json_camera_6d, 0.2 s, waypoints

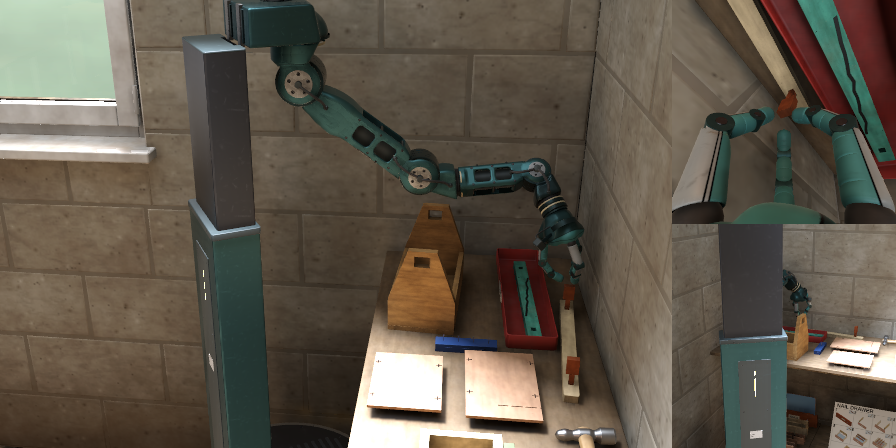R 534 117 1824, 26 91 32, -27 -25 93, 25, tips 0 -22 151, 17 10 151, -17 10 151. Base. Camera 921, -1 -92 -38
{"arm": {"position": [0.534, 0.117, 1.824], "rotation": [-0.929, 0.324, -0.179, -0.266, -0.248, 0.932], "gripper": 0.025, "thumb": [0.000, -0.022, 0.151], "index": [0.017, 0.010, 0.151], "middle": [-0.017, 0.010, 0.151]}, "base": [0.000, 0.000, 0.000]}

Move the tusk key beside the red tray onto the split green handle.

{"arm": {"position": [0.534, 0.117, 1.824], "rotation": [-0.929, 0.324, -0.179, -0.266, -0.247, 0.932], "gripper": 0.030, "thumb": [0.000, -0.024, 0.152], "index": [0.021, 0.012, 0.153], "middle": [-0.021, 0.012, 0.153]}, "base": [0.000, 0.000, 0.000]}
